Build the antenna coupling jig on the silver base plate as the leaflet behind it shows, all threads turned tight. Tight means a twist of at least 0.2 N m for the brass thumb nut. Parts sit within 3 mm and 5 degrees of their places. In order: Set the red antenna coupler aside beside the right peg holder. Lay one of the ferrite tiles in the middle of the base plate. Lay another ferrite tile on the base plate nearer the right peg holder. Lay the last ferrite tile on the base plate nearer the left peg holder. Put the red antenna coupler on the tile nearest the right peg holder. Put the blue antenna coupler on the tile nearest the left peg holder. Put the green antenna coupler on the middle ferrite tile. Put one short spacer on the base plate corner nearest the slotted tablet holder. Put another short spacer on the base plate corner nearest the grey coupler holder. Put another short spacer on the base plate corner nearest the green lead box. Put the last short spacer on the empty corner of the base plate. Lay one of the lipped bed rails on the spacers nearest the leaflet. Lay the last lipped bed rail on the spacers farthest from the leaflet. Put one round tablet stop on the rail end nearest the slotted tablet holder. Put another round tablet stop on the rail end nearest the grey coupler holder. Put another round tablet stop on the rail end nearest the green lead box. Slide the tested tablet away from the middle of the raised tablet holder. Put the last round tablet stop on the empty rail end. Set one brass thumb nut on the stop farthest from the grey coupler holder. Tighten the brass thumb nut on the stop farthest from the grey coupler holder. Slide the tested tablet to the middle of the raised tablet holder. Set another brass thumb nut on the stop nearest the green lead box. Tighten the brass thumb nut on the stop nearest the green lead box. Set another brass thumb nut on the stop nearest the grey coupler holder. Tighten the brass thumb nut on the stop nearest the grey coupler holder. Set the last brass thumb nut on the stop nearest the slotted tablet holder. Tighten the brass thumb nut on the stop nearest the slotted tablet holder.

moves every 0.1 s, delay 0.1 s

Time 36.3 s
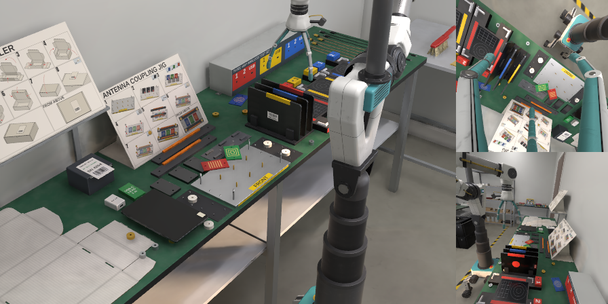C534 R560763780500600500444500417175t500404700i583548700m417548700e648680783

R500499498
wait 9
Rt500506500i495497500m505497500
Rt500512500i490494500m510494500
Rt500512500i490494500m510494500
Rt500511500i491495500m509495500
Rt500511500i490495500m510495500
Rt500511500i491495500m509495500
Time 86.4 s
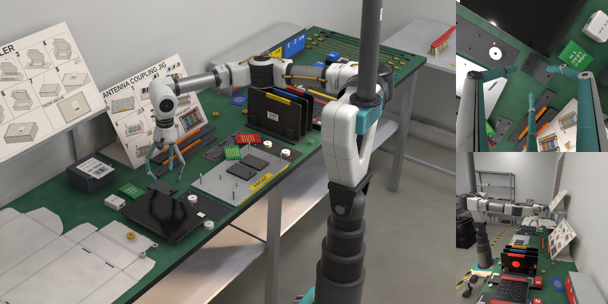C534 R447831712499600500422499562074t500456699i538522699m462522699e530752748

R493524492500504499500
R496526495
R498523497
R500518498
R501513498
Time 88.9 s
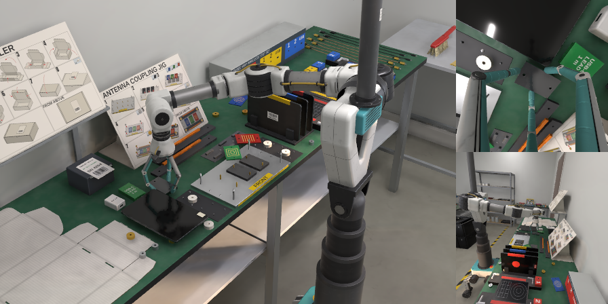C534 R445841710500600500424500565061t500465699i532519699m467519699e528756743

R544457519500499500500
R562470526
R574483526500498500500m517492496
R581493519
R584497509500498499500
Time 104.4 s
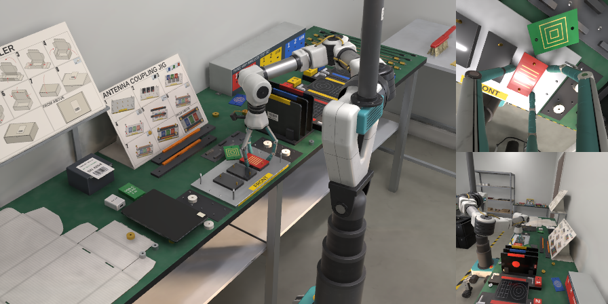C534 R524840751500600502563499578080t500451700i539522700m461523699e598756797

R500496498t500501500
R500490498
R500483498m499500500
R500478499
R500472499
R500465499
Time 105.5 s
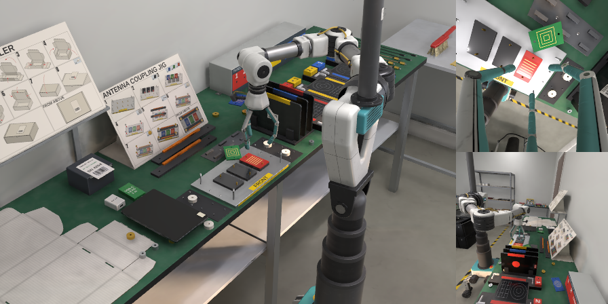C534 R524816751499600502563499578084t500451700i542524700m458524699e598746798

R501451498e499479500
R501460499e500482500
R500467499e501483500
R500477499e501490500
R500486498
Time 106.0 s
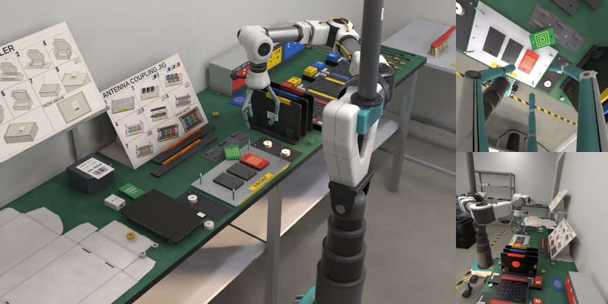C534 R525800751500600502563499578084t500451700i542524700m458524699e597739798

R500494498
hold
hold
hold
B500498501
B498490504
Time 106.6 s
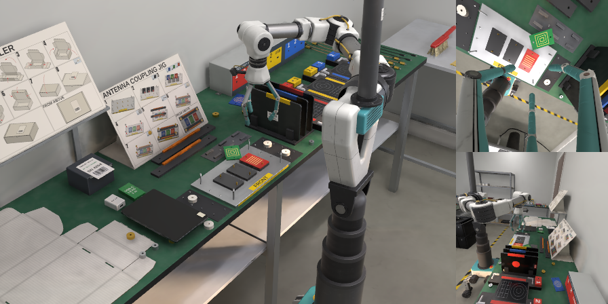C534 R524797751500600502563499578084t500451700i542524700m458524699e597737798

B496478508
B493465513
R505499504500500501500 B491454517
R504500504 B490445520
B489439522
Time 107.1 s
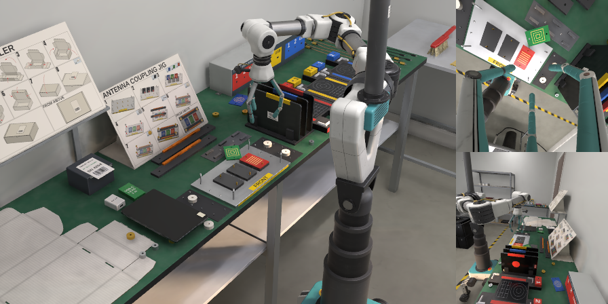C534 R531796758500600502559498581084t500451700i542524700m458524699e605738812

B489435524
B488435525
B489436525
B489440523
B490446520
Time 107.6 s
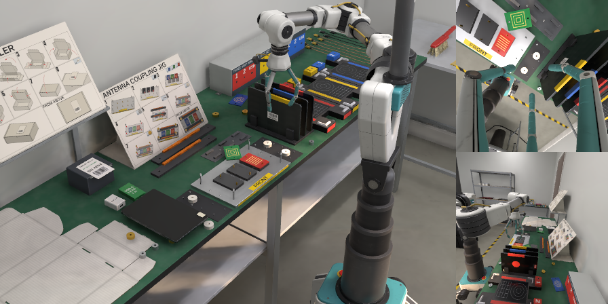C534 R546797779499600502552499585084t500451700i542524700m458524699e613738838

B492455517
B494465513
B496477509
B497489504
hold
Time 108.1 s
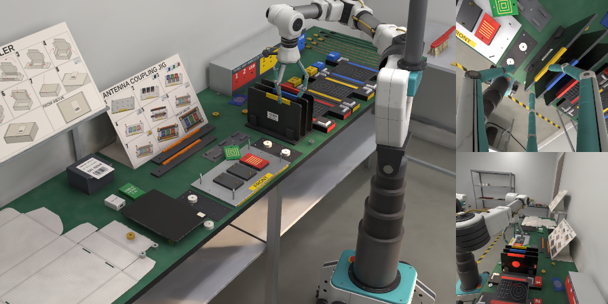C534 R554797791499600502548499588084t500451700i542524700m458524699e615737849

hold
hold
hold
hold
hold
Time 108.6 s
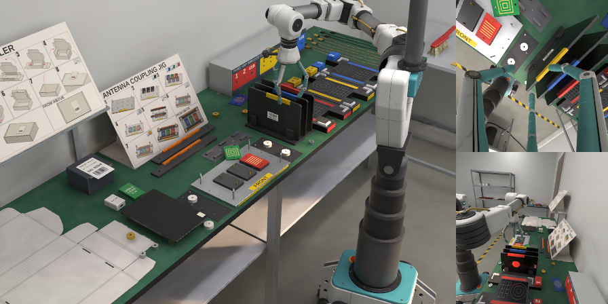C534 R553797789499600502547498588084t500451700i542524700m458524699e615737849

hold
hold
hold
R496499506500501500500t500499500m499501500
R492498514500503500500
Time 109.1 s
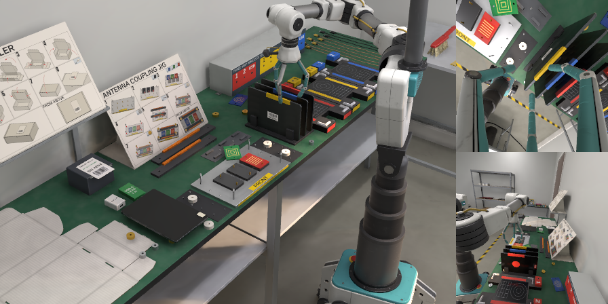C534 R554797791499600502548499588084t500451700i542524700m458524699e617737850

R485498527500509500500
R479498537500515500500
R471499549500522500500
R465499558500527501500
R462499564500530501500
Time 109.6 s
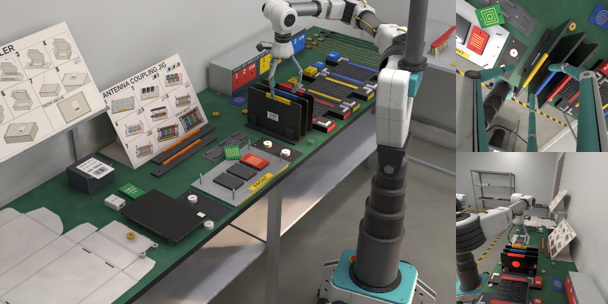C534 R546796804500600501563499578085t500451700i542524700m458525699e619738851

R461499567500531501500
R460499569500532501500
R459499569500532501500
R459500570500532501500
R460502570501532500500
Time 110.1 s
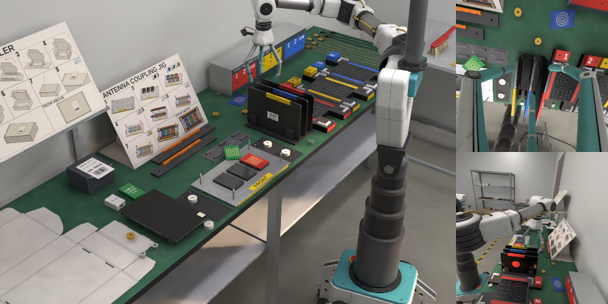C534 R529797833500600500590500543085t500451700i542524700m458525699e615738849

R461508569501533500500
R463516567501533500500
R470530560501532501500
R478543551501531501500
R489553536502529501500
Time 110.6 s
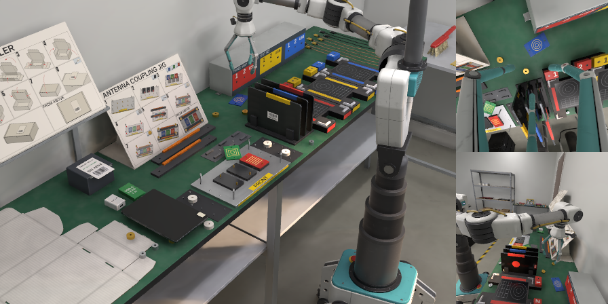C534 R515803860501600499600499499085t500451700i542524700m458525699e601740842

R496556522502527501500
R502551511502522500500
R504543506501518500500
R503531503500513501500
R503523501500510501500
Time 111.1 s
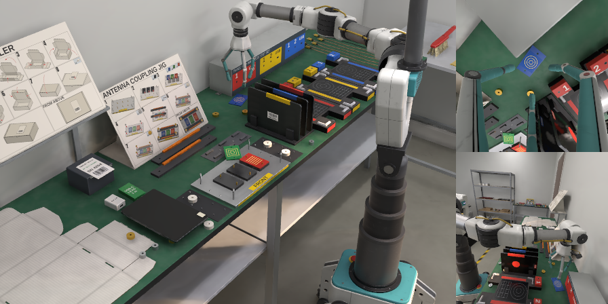C534 R513824869501600500594499466085t500451700i542524700m458525699e598749840

R502515500500506501500
R502510499501504500500
R501506499
R501504499
hold
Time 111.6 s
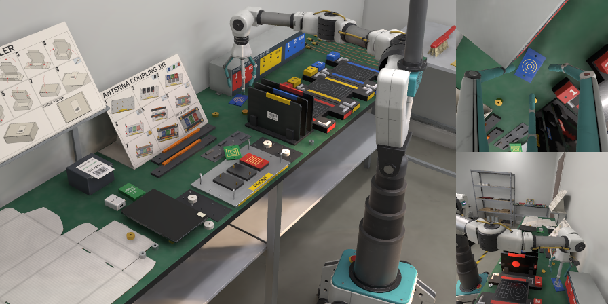C534 R514830870500600500591500458085t500451700i542524700m458525699e598751840

hold
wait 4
R502498498
hold
hold
hold
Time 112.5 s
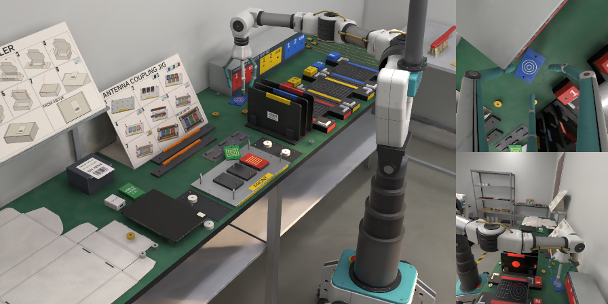C534 R514831870500600500591500458085t500451700i542524700m458525699e599751840

hold
R501505498
R502512498
R502521498
R502525498
R501525498
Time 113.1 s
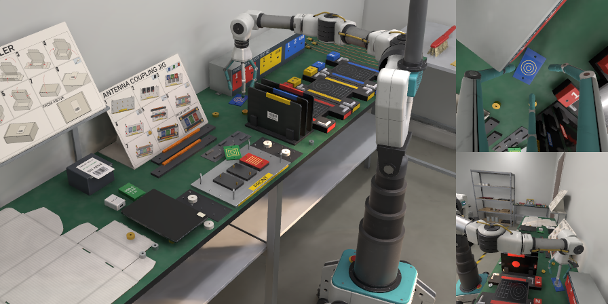C534 R514835870500600500591500458085t500451700i542524700m458525699e599753840

R501522498
R501517499
R501512498
hold
hold
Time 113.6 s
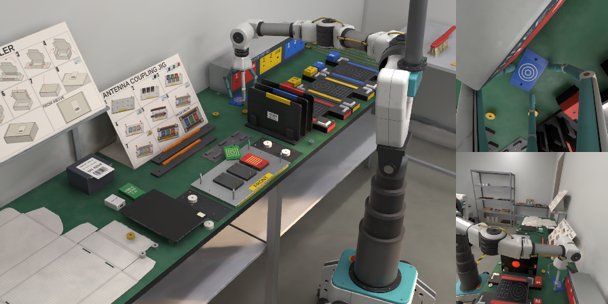C534 R514844870500600500591500458085t500451700i542524700m458525699e598758839

R501499499
Ri501501500
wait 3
Rt500503500i498499500m502498500
Rt500508500i493496500m507495500
Rt500512500i490494500m510494500
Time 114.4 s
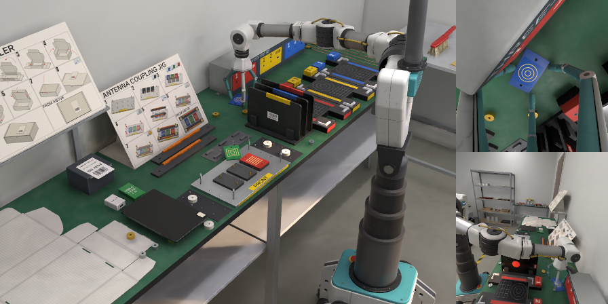C534 R514845870500600500591500458083t500452700i542524700m458524699e597758838

Rt500499500i490494500m510494500
Ri490494500m510494500
Ri490493500m510493500
Ri490493500m510493500
Ri490493500m510493500
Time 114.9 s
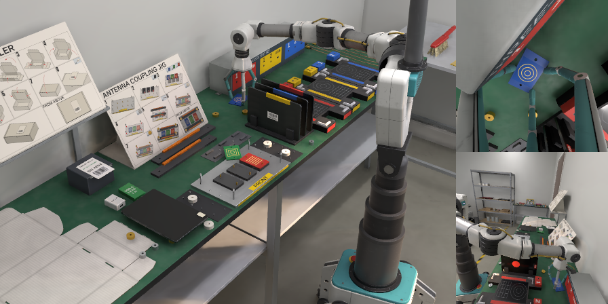C534 R514844870500600500591500458063t500452700i529518700m472517700e597758839

Rt500505499i496497498m503497498
Rt500508499i495496497m504497498
Rt500510499i494495498m505496498
hold
hold
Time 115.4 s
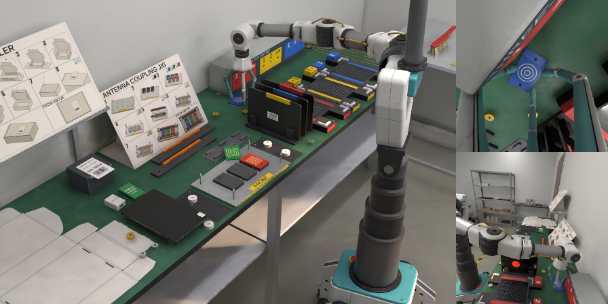C534 R514844870500600500591500458054t500458699i523517699m476516699e598758839

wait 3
R501499499
R501498499
hold
R500497498
R501496498
R501495498
R501493498
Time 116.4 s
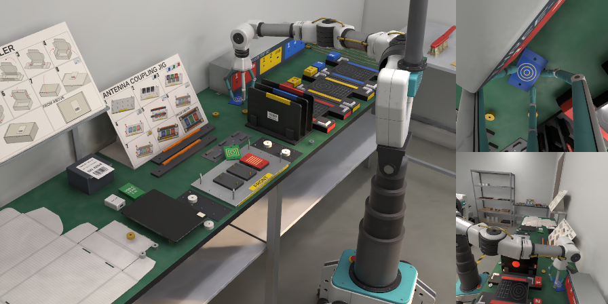C534 R514844870500600500591500458052t500457699i522516699m478515698e598757839

R501491498
R501489498
R501486498
R501485498
R501488498
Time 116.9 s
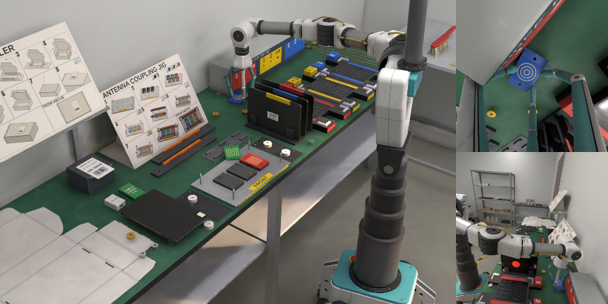C534 R514841870500600500591500458052t500457699i522516699m478515698e598756839

hold
hold
hold
R500492498
R500487496
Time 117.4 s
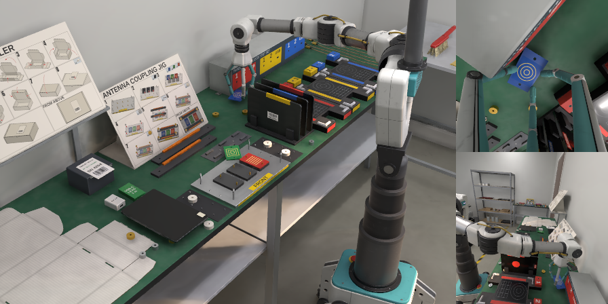C534 R514839870500600500591500458051t500457699i522516699m478515698e598755840

R497481488
R495480479500499500500
R490483466500495500500
R487487456500491500500
R484491445500486500500e490496494
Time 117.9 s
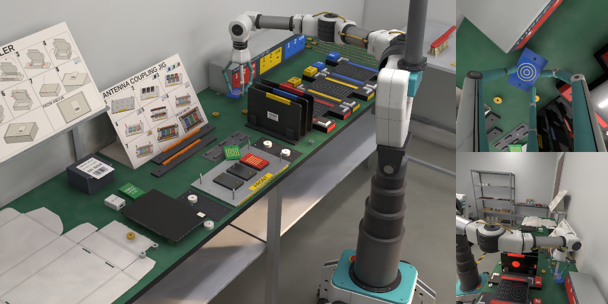C534 R512832863500600500592500461051t500457699i521516699m478515698e599752840

R482494437500483500500
R482496428500481500500
R484498421499479500500
R488499416499478500500
R492499414500478500500
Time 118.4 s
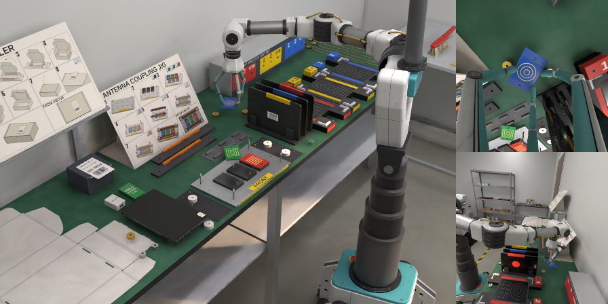C534 R504831836500600500599500485051t500457699i521516699m478515698e594751837

R495499413500478500500
R498498413500478500500
R500498413500477500500
R502498413500477500500
R503499413500477500500
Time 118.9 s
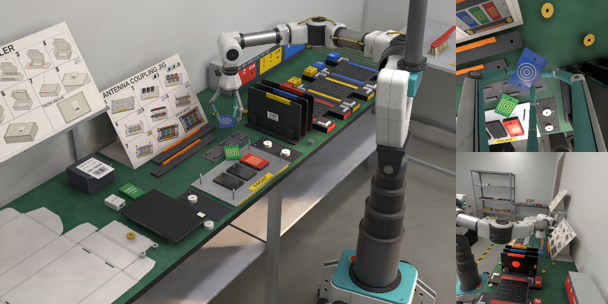C534 R502831801500600501599500517051t500457699i521516699m478515698e587752831

R503499413499478500500
R503499413499478500500
R503499414500478500500
R503499416500478500500
R503499420500479500500
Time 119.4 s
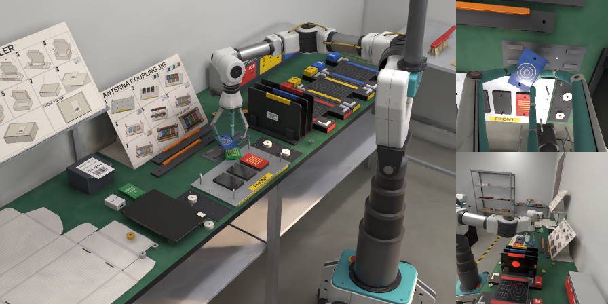C534 R502831766500600501588500547051t500457699i521516699m478515698e576753819

R503499426500481500500
R503499432500483500500
R503500439500485500500
R502500445500486500500
R502501452500488501500
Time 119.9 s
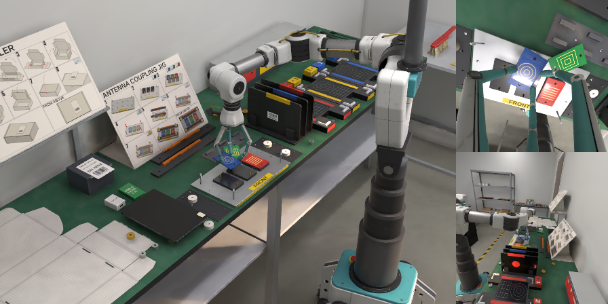C534 R503831735500600501572499569051t500457699i521516699m478515698e564754799

R502502458500489501500
R502503466500491501500
R502503474500493500500
R501503482500495500500
R501503488
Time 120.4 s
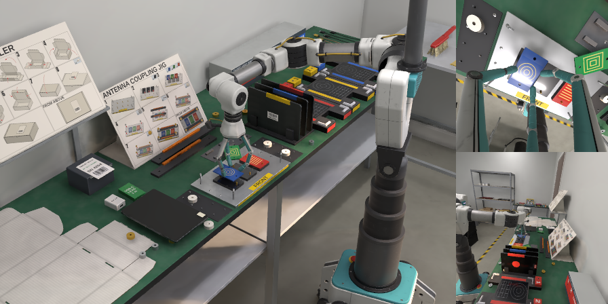C534 R503833722499600501563500577051t500457699i521516699m478515698e560754791

R501503492
R501503495
R500502498
hold
hold
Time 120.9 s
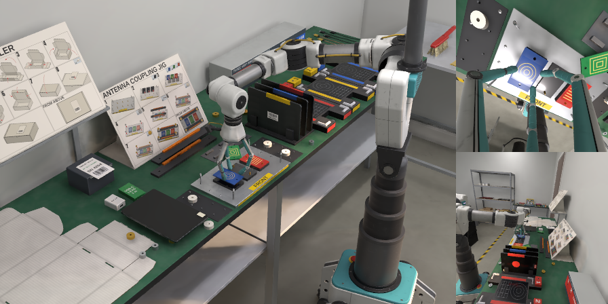C534 R503834720499600501562500578051t500457699i521516699m478515698e560755788

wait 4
R500500500
hold
hold
R501499499
hold
hold
R501500499
R501501499500499500500
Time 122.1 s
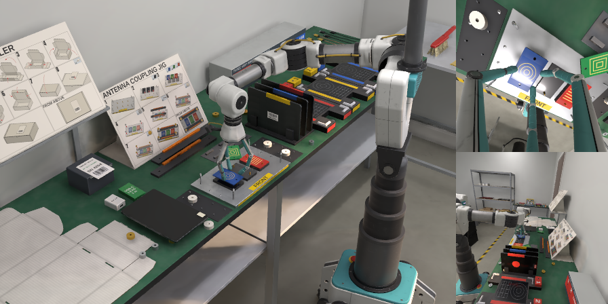C534 R503834720499600501562500578051t500457699i521516699m478515698e560756789

R502503500
R501504500
R501504499
R501504499
R501504498
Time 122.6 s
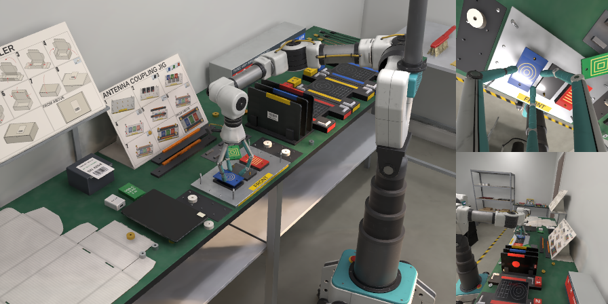C534 R503836721499600501561500579051t500457699i521516699m478515698e560756789

R501505499
R500505499
R500505499
R501503499
R501502499
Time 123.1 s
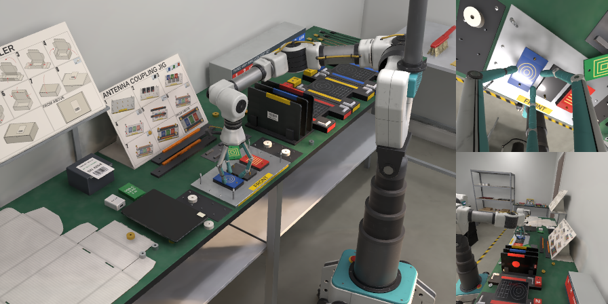C534 R503838721499600501561500579051t500457699i521516699m478515698e560758789

hold
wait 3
Rt500504500i500497499m500497500
Rt500501500i508501500m492502501
Rt500497500i517506500m484507501
Rt500496501i518508501m482508501
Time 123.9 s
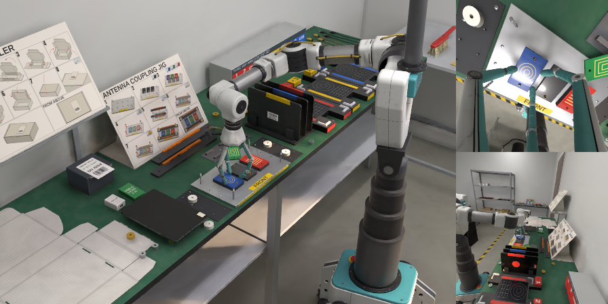C534 R503839721499600501561500579062t500456699i529517699m470518699e560758789

Rt500495500
Rt500496501m495503500
hold
Rt500498500
R501496499
R501489499
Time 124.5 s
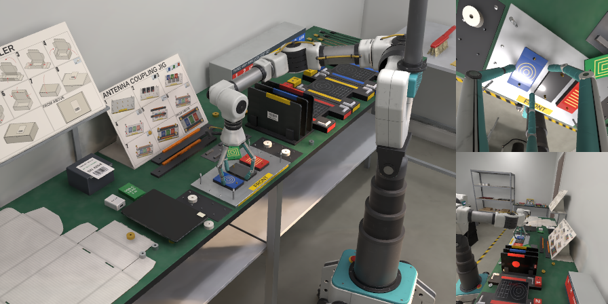C534 R503839721499600501561500579082t500451700i541523700m459524700e560758789

R500482500t500498500i502501500m498501500
R500476501t500499500
R500477503500497500500
R500480505500492500500t500501500
R500484510500482500500
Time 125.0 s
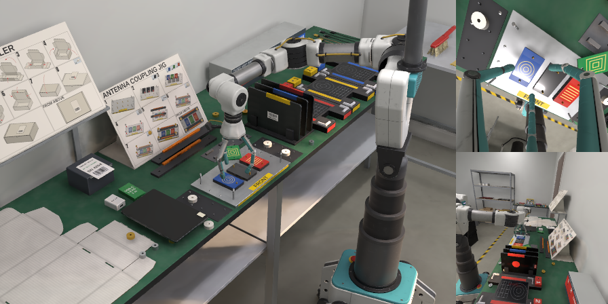C534 R503831721499600501560500580086t500450699i542524700m457525700e560754790

R499486515500472500500
R499487522500462500500
R499489527500454499500
R499491531500449499500
R498493534500446499500
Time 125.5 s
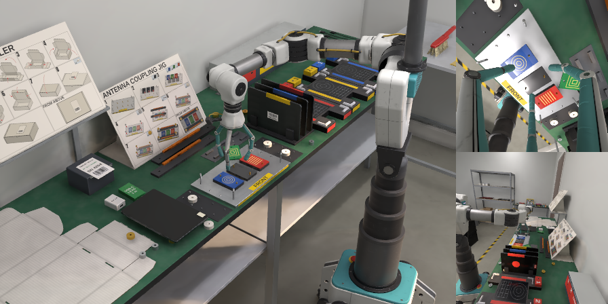C534 R503826731499600500511500599085t500450699i542524700m457525700e562750797

R497495535500445499500
R497497535500445499500
R498498535500445500500
R498499535500444500500
R498499535499444500500
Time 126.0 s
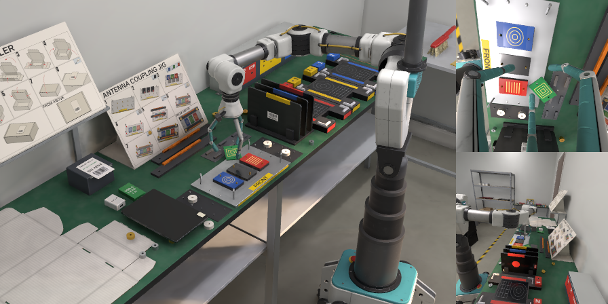C534 R502825746500600499438500579085t500450699i542524700m457525700e567749807

R498500535499444499500
R498501534499446499500
R498502533499448500500
R498502529500454500500
R499503523500462500500
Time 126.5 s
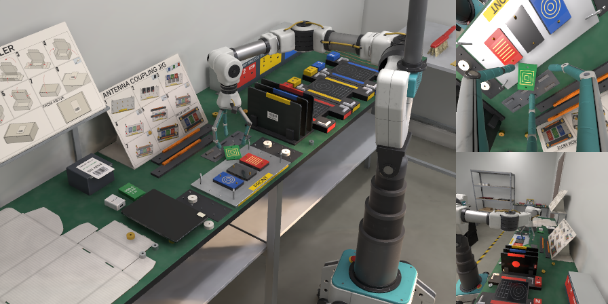C534 R501826759501600498402501522085t500450699i542524700m457525700e571749813

R499503516500472500500
R500503510500481500500
R500503506500489500500
R500503503
hold
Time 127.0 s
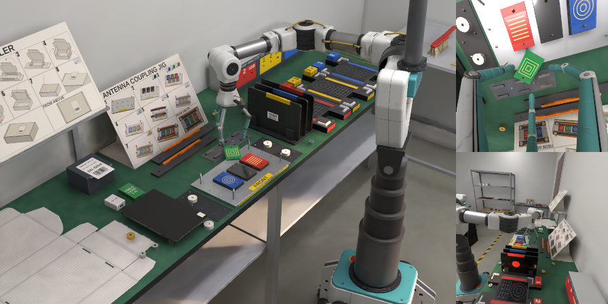C534 R500827765502600498401502488085t500450699i542524700m457525700e573749816

R500501499
hold
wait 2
R501506499
R501514498
R501523498
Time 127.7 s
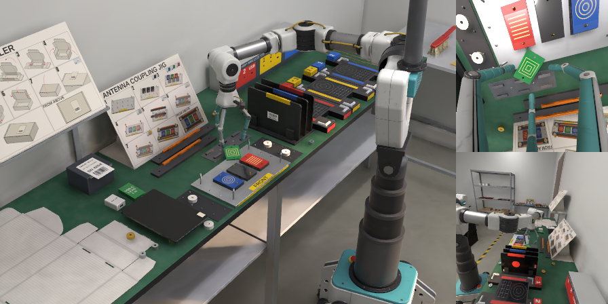C534 R500829765502600498401502487085t500450699i542524700m457525700e573750816

R500527498
R501526498
R501523498499500500500
R501517498
R501513498
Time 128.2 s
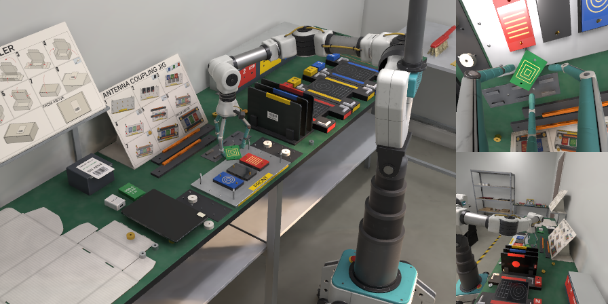C534 R500838765502600498401502487085t500450699i542524700m457525700e573755815

R500507499
hold
R501500499
hold
Ri500501500
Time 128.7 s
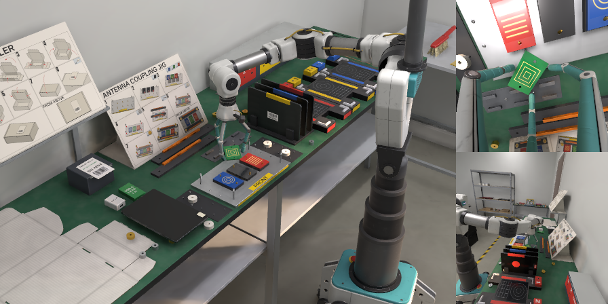C534 R500842765502600497401501487086t500450699i542524699m457525700e573757815

hold
Ri501501500
hold
Rt500506500i495497500m505497500
Rt500511500i490494500m510494500
Rt500512500m510494500
Rt500499500i490494500m510494500
Rt500498500i490493500m510493500
